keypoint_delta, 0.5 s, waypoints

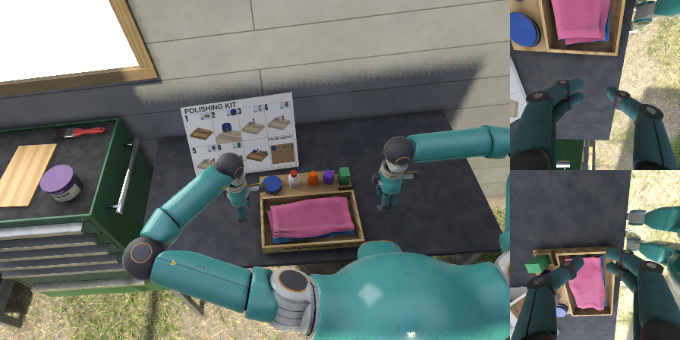R 276 941 542, 0 100 0, 3 0 -100, 32, tips 0 -25 146, 12 24 146, -12 24 147. L -147 938 528, 1 100 0, 2 0 -100, 32, tips 0 25 146, 12 -24 146, -12 -24 146. Base. Camera 1141, -10 81 58, 99 12 0

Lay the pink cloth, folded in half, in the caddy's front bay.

R509494501501501494500501503t500500500i500500500m500500500 L491494500499500495499500504t500500500i500500500m500500500 B500500500
